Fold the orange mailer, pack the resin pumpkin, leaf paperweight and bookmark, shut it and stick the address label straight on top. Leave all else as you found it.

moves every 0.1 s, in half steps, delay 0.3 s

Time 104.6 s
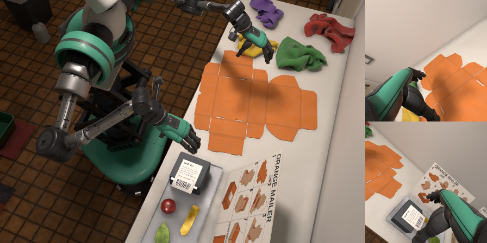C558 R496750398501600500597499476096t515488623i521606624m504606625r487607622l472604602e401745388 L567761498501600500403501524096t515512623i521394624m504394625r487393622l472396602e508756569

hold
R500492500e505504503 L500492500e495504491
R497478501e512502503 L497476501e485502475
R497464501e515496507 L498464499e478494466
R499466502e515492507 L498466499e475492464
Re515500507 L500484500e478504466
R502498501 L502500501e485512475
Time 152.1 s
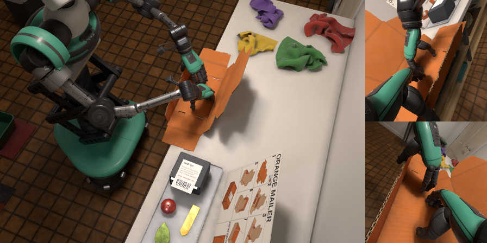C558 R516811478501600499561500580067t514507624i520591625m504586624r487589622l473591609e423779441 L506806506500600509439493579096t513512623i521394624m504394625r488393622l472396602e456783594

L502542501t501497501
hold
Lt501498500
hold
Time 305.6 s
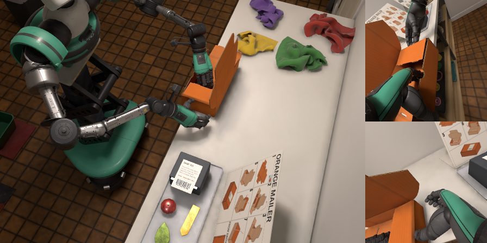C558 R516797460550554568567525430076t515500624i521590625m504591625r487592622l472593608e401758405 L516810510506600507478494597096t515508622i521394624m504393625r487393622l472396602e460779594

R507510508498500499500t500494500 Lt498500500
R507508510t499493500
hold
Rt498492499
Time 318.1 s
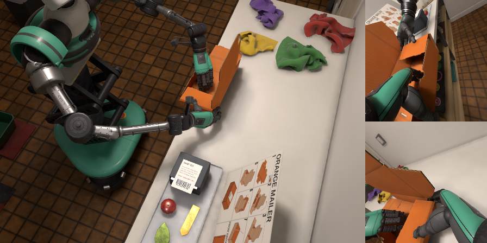C558 R521796464508545589595524479091t517499626i521604625m504606625r487607622l472604602e412760412 L516810510505600507479494598096t515508622i521394624m504393625r487393622l472396602e460779594

Rt479493493
R496522503t483498496i500503499
Rt488502498
Rt491505500 Lm502505503
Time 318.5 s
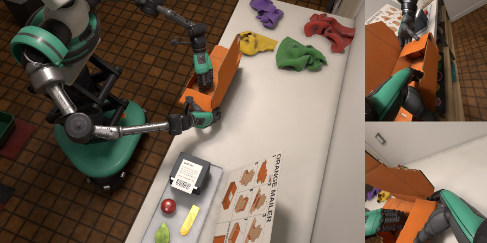C558 R521797464508546589595524479096t509485621i521604625m504606625r487607622l472604602e412760412 L516810510505600507479494598096t515508622i521394624m504393625r487393622l472396602e460779594

Rt492506500i500501500
Rt493507501i500499500
Rt494508501
Rt495509502
Rt497510503 Lm502505503
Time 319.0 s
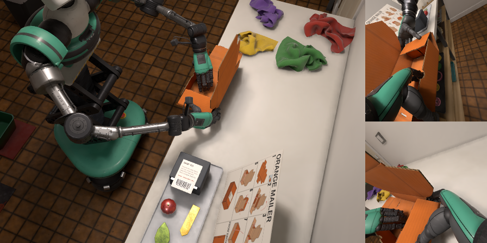C558 R520798464507546588595524480096t509482620i521606624m504606625r487607622l472604602e411760412 L516810510505600507479494598096t515508622i521394624m504394625r487393622l472396602e460779594

Rt498511503 Lt500500501
Rt498512503 Lt500500501
Rt498512503 Lt500499500
Rt498513503 Lt500499500
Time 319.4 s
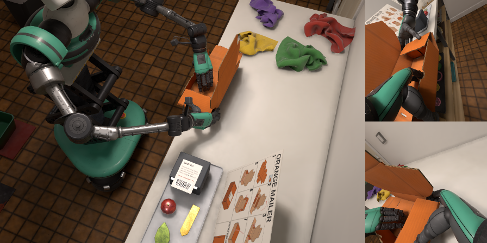C558 R520798463507546588595524480096t512483621i521606624m504606625r487607622l472604602e411760412 L516810510505600507479494598096t515508622i521394624m504394625r487393622l472396602e460779594

hold
Rt497511502 Lm502505502
Rt496508501
Rt495506500
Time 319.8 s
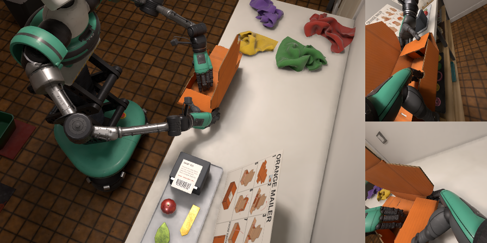C558 R520798464507546588595523480096t517487622i521606624m504607625r487607622l472604602e411760412 L516810510505600507479494598096t516508623i521394624m504394626r487393622l472396602e460779594

Rt494504499
hold
Rt493504500
Rt493505501
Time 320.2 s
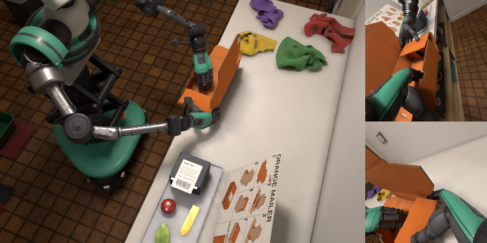C558 R520798464507546588595523480096t520489623i521606624m504607625r487607622l472604602e411761412 L516810510505600507479494598096t516509623i521394624m504394625r487393622l472396602e460779594

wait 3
Lt499499500
hold
Rt492505501 Lm501505503
hold
R504512502500500500500
R506508501503500504500
R508504502507502510500 Lm502504502
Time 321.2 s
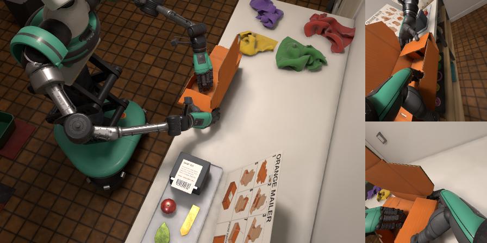C558 R520798464507546588595523480096t519488622i521606624m504607625r487607622l472604602e411761412 L516810510505600507479494598096t516508623i521394624m504394625r487393622l472396602e460779594

R511500501509502513500e513490506
R511498501509502513500
R507498503505508509500
R503502508499516506500
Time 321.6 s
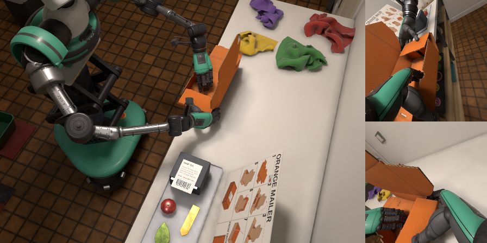C558 R520798464506544589594527481096t516489622i521606624m504607625r487607622l472604602e412761413 L516810510505600507480494598096t515508623i521394624m504394625r487393622l472396602e460779594

R502502510497520505500t500502500
R504504511497520505500t501501500
R504504511495518506500t502501500
R504504511493518506500t502500500m500497500
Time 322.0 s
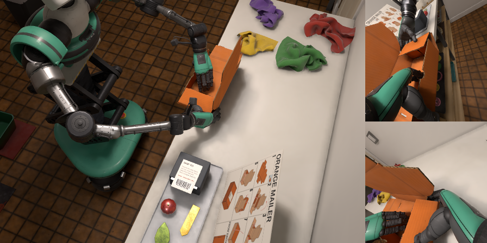C558 R521797465508541591591534476096t512492623i521606624m504607625r487607622l472604602e413758412 L516810510505600507480494598096t515508623i521394624m504394625r487393622l472396602e460779594

R504504511493518506500
R505504509493516506500m499497501
R505506509491512505500t501500500m499497501r500499500e513464500
R505506509489510504500m499497501
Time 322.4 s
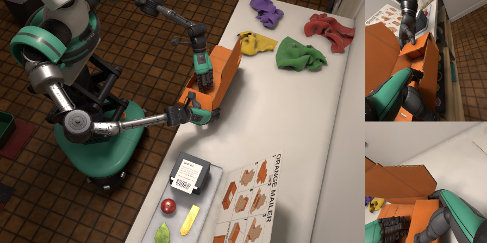C558 R522797467519545587586536463096t514493623i521606624m504608625r487607622l472604602e412752410 L516810510505600507479494598096t515508623i521394624m504394625r487393622l472396602e460779594

R503508508489510504500r500498500
R503508508489508504500m499497501
R502506505492506503500m499497501r499497500
hold
